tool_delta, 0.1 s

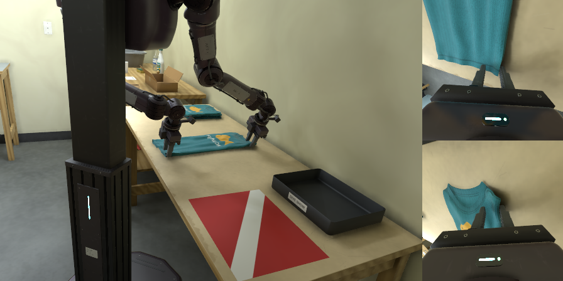R 234 517 1383, -19 92 35, 42 39 -82, 32. L -138 518 1198, -14 95 27, 44 31 -84, 32. Base. Camera 1346, 3 36 93, 100 -9 0

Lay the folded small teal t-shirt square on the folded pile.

R500506496 L500506497499500500500 B500500500
